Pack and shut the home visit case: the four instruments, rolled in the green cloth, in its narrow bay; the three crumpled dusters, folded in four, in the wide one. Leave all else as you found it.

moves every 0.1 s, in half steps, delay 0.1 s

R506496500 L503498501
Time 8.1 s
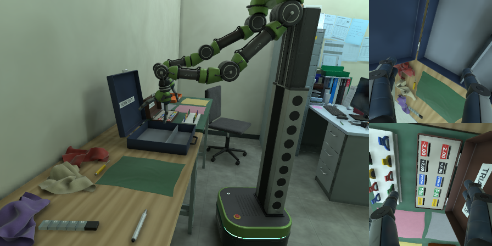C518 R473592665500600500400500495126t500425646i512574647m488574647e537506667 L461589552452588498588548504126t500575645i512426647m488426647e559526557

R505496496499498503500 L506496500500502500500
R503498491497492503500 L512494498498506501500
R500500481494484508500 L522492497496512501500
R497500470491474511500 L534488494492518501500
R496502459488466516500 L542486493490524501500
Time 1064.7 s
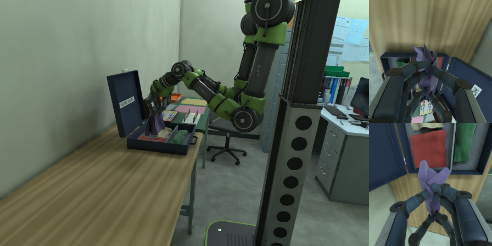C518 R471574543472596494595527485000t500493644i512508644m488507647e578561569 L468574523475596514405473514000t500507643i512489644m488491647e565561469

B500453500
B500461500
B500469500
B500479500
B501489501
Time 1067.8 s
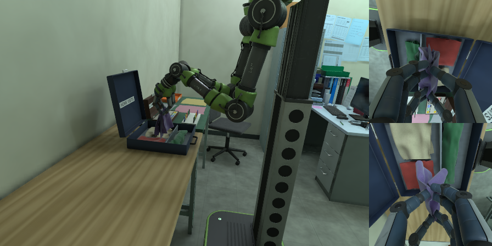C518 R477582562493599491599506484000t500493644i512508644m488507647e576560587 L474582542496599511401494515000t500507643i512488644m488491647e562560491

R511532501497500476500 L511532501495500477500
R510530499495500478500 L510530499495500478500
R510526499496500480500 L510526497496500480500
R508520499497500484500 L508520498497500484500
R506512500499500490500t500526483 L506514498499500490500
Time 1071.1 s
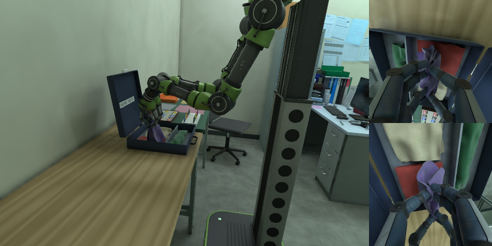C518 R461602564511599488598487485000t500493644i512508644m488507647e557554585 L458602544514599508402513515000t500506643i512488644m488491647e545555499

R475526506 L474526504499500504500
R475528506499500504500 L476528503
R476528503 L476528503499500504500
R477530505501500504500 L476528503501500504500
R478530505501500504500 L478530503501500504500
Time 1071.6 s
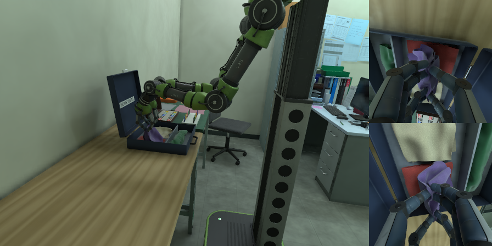C518 R455607565509599488598489485000t500493644i512508644m488507647e553552585 L452607545513599508402511515000t500506643i512488644m488491647e541553500

R478528505501500504500 L478528503502500506500
R480526504501500504500 L480528502
R482526504501500504500 L484526501502500506500
R486526502500500506500 L485526500
R488524502 L487524500499500504500
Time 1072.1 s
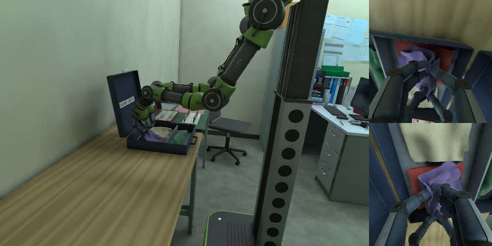C518 R450613566507599489598491485000t500493644i512508644m488507647e549550584 L447613546510599509402508515000t500506643i512488644m488491647e538552501

R490524503 L488524502499500504500
R490522503501500504500 L492524501500500506500
R492524502502500506500 L492522502
R496522501 L498522501502500506500
R500522500502500506500 L500520500502500506500
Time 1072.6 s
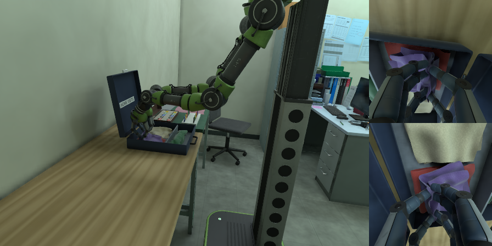C518 R448619566504599489599494485000t500493644i512508644m488507647e548550584 L445619546507599509401506515000t500506643i512488644m488491647e536551502

R504518501500500506500 L504518499
R504516501 L504516499502500506500
R504510501 L504510499
R503506501501500504500 L504508499
hold
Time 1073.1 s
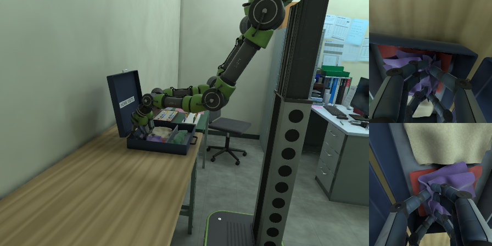C518 R448622566501599489599498485000t500493644i512508644m488507647e549550584 L445622546504599510401502515000t500506643i512488644m488491647e538552501

hold
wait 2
R502496499499500498500 L502496499
R503492501 L502492499
R504486501499500496500 L504484499499500498500
R507478502499500496500 L506478500499500496500
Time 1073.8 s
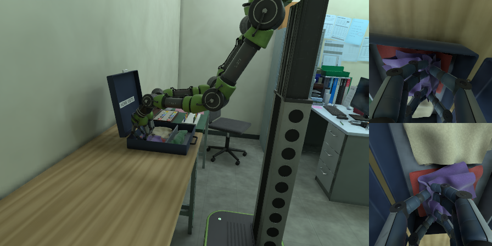C518 R448622566500599490599498485000t500493644i512508644m488507647e549550584 L445622546504599510401502515000t500506643i512488644m488491647e538552501

R511470501500500494500 L510470499498500494500
R515462501500500494500 L515462500498500492500
R518458498500500494500 L518458498
R523456499498500494500 L522454497498500494500
R525456498498500494500 L524454497498500494500
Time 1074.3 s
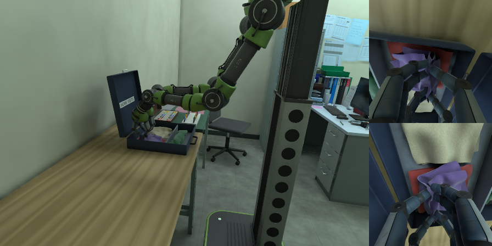C518 R450617566504599489599495485000t500493644i512508644m488507647e550551585 L447617546507599509401506515000t500506643i512488644m488491647e538552501

R529456497496500495500 L526454496496500495500
R529458497494502495500 L528454495494500495500
R530460497492502496500 L530454495492500496500
R532462496492502494500 L532454494492500496500
R532462496492500494500 L532456496491500497500
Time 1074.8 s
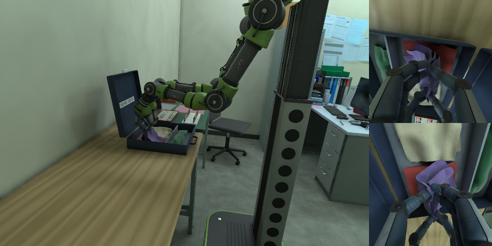C518 R455608566507599486598491484000t500493644i512508644m488507647e554553585 L452608546510599506402509515000t500506643i512488644m488491647e541553501

R532462496491500497500 L534458495491502497500
R535464497491500497500 L534458495490502495500
R537466497489502497500 L534458495490502495500
R537468497488502495500 L536460495488502495500
R537470497488502495500 L536460495488502495500
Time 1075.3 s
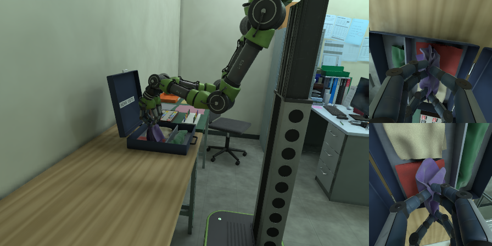C518 R462600564509597479598488484000t500493644i512508644m488507647e560555587 L459598545513599499402513515000t500506643i512488644m488491647e544554501

R536470495488502495500 L538462494488502495500
R538472494488502495500 L538464494488502495500
R538476494488502495500 L538468494488502495500t500476485
R538478494490500495500 L538472494491502497500
R538482494492500496500 L538476494491500497500
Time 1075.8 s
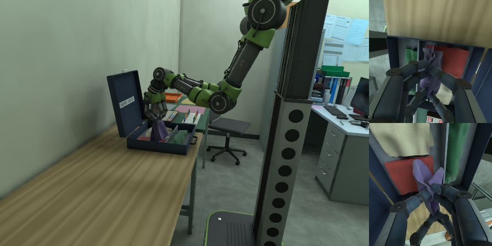C518 R468595563511595472597484484000t500493643i512508644m488507647e563557588 L466592544516598492403517515000t500506643i512488644m488491647e546555501

R539486496492500496500 L539480496492500496500
R539488496 L538482494492500496500
R536490495494502495500 L536484495495502497500
R532490496495502497500 L534488494495502497500
R526492496 L526490496
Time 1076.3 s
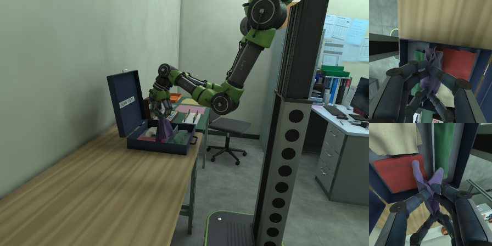C518 R476592562513594467597481485000t500493643i512508644m488507647e569558589 L473588543518598487403519515000t500506643i512488644m488491647e549556501

R520496498497500499500 L518494496
L510494497497500499500
hold
hold
hold
